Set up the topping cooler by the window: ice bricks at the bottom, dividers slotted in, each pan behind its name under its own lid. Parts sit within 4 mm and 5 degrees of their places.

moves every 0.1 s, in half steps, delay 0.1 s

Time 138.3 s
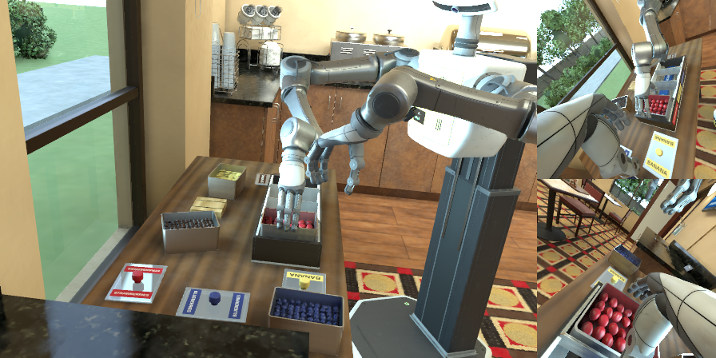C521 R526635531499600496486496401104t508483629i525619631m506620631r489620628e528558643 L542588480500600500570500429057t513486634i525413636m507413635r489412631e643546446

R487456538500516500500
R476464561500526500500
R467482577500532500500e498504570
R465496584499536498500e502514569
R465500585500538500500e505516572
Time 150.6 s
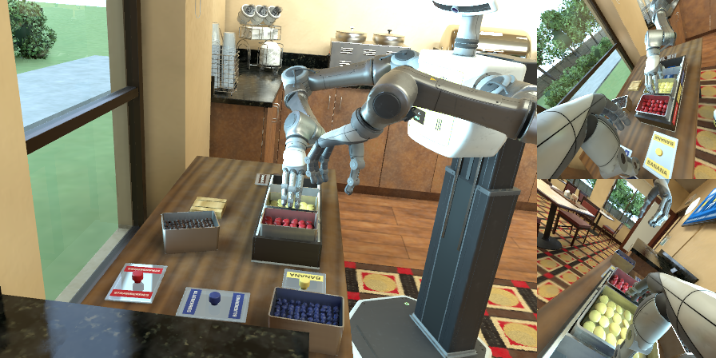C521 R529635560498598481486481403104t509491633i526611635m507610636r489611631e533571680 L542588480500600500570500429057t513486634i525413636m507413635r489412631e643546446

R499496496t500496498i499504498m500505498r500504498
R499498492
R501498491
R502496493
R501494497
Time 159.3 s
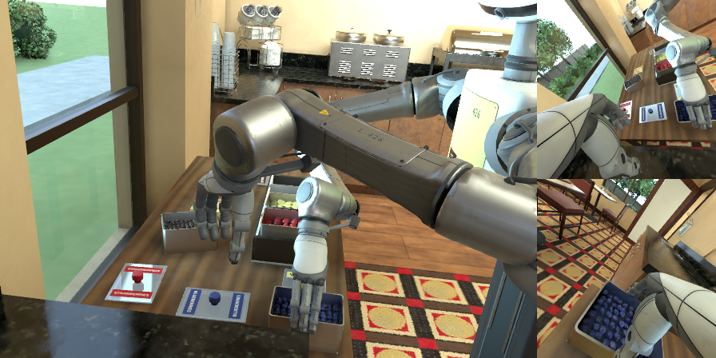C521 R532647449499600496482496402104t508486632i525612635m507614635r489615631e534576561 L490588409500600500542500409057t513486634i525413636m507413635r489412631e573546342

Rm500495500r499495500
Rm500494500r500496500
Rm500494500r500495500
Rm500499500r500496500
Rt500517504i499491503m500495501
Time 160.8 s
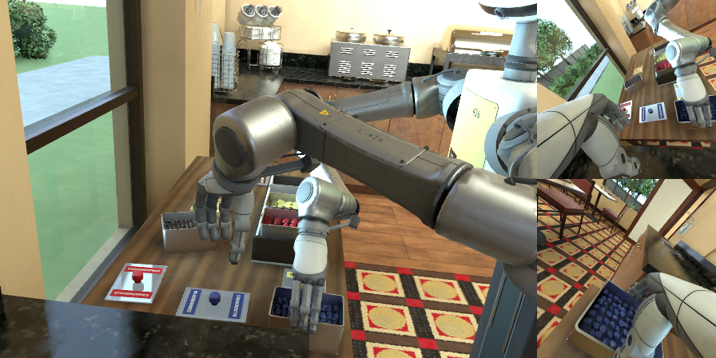C521 R532647449500600497482497402099t509492633i525608636m507606636r488607631e534575561 L490588409500600500542500409057t513486634i525413636m507413635r489412631e573546342

R501442527t500545500
R501430554t499545500
R503432577t499545500
R503442592t499544500
R501448599t499544500
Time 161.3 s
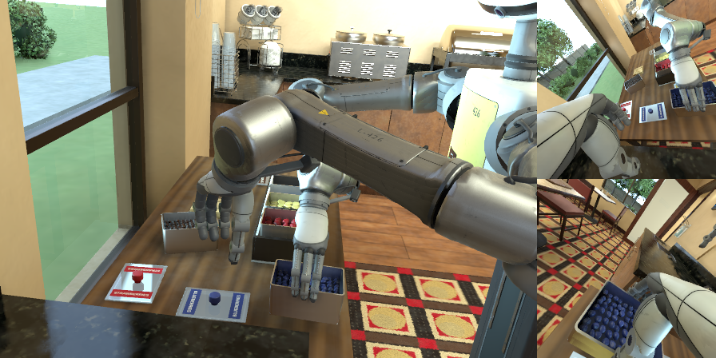C521 R532633459499600496482496402099t509492633i525608636m507606636r488607631e534563572 L490588409500600500542500409057t513486634i525413636m507413635r489412631e574546342

R501448599500498500500t499544500e528424583
R501450599t499544500e533416580 Le495504504
R501450597502498499500t499544500
R501450599t499544500
R502454601t498544500
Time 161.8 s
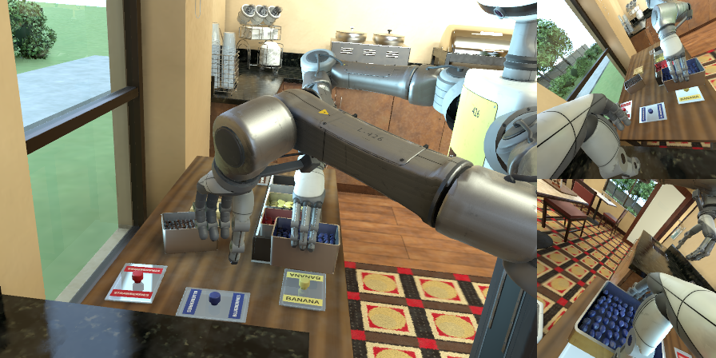C521 R532622483499600496483495402099t509492633i525608636m507606636r488607631e543545597 L490588409500600500542500409057t513486634i525413636m507413635r489412631e574546342

R503466604t498544500r501490501
R501478605t498544500
R501488597501498497500t498544500e557430538
R500494582t498544500e546438525
R500494557t498544500e532458515
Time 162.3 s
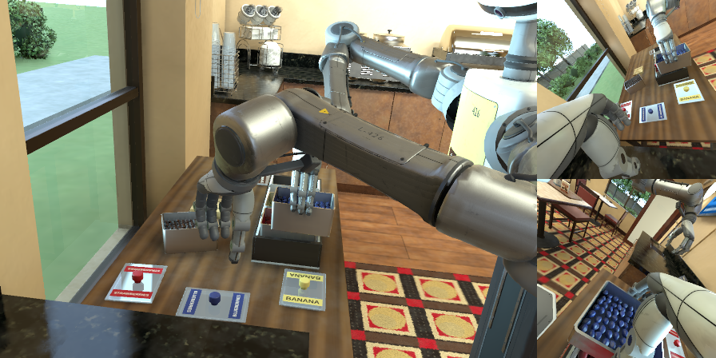C521 R532614513500600496484496401099t509491633i525608636m507606636r489607631e561526615 L490588409500600500542500409057t513486634i525413636m507413635r489412631e574545342

R502496537t498544500e519474506
R502496531t498544500e513480502
R502496537t498544500r500489501e519478506
R502496563t498544500e535478518
R501494586t498544500e553490533
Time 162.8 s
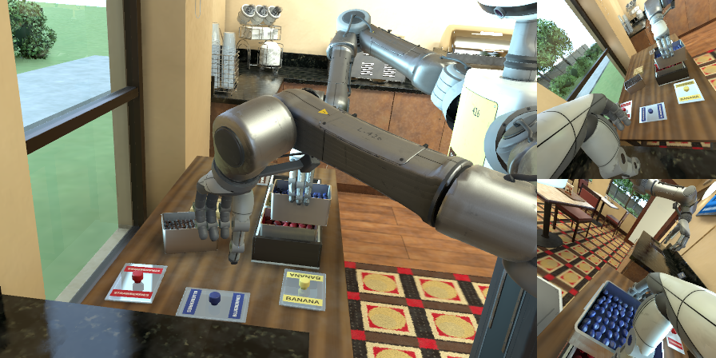C521 R531614526500600496484496401099t509491633i525608636m507606636r489607631e569518619 L490588409500600500542500409057t513486634i525413636m507413635r489412631e574546342

R504496600501498502500t498544500e568508545
R504496606t497543500e572518545
R503496609t497543500e568520538
R502494607t497543500e563516532
R502494607502498499500t497543500e557514525
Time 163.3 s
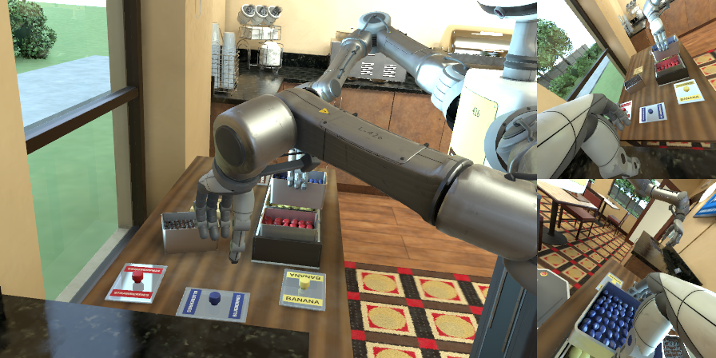C521 R531614552499600495485495401099t509492633i525608636m507606636r489607631e588520631 L490588409500600500542500409057t513486634i525413636m507413635r489412631e574545342

R500496608t497543500e546512518
R501502603t497543500e536510513
R501508592t497543500
R502508569t497543500
R501506546t497543500
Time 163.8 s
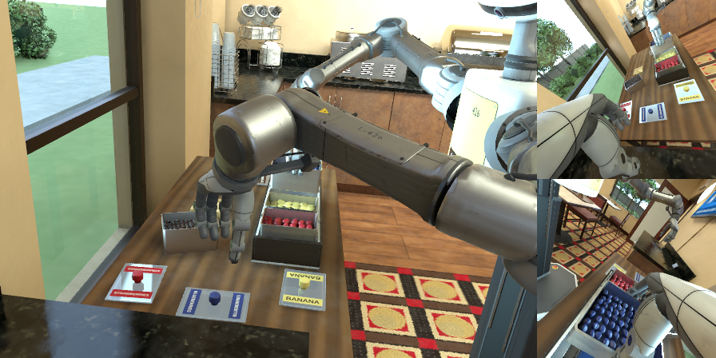C521 R531615580499600495486495401099t509491633i525608636m507606636r489607631e602523636 L490588409500600500542500409057t513486634i525413636m507413635r489412631e574546342

R501502523t497543500
Rt497543500
R502494499t497543500
Rt496543500
Rt496543500
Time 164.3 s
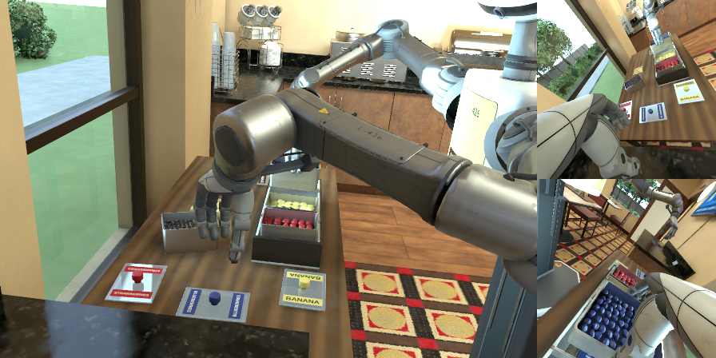C521 R531617586500600496486496401099t509491633i525608636m507606636r489607631e603524637 L490588409500600500542500409057t513486634i525413636m507413635r489412631e574546342

Rt496543500
R502498499t496543500
R504510499t496542500
R506524498501500497500t496542500
R506532498497500499500t496542500
R503530501494500502500t496542500
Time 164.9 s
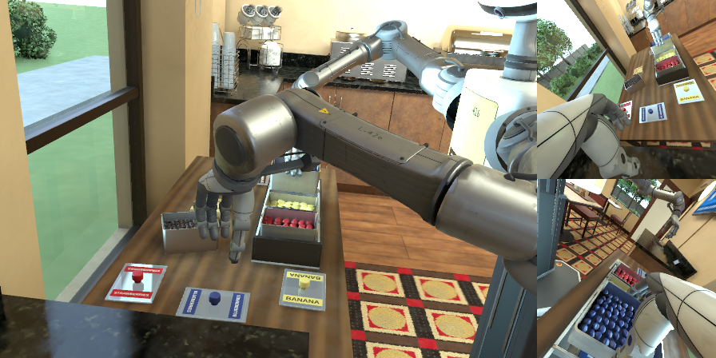C521 R532620586501600497486497401099t509491633i525608636m507606636r489607631e602525637 L490588409500600500542500409057t513486634i525413636m507413635r489412631e574546342

R504528505492500503500t496542500
R504528505490500501500t496542500
R504528505490500501500t496542500
R502526506490500501500t496542500e480520498
R503520503492500501500t495542500
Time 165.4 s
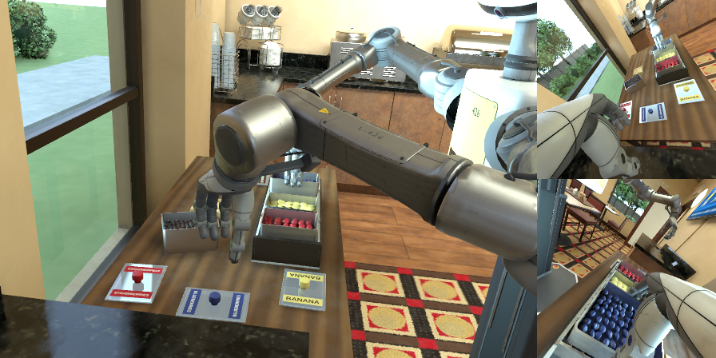C521 R532629587500599488486489402099t509491633i525608636m507606636r489607631e599531637 L490588409500600500542500409057t513486634i525413636m507413635r489412631e574546342

R503516501t495542500r500488502
R502512499t495542500
R502512499t496532502i499481503m500486500r500491501
Rt498511501i500494501m500495500r500497500
R502496499498500501500t500499500i500501500m500501500r500500499
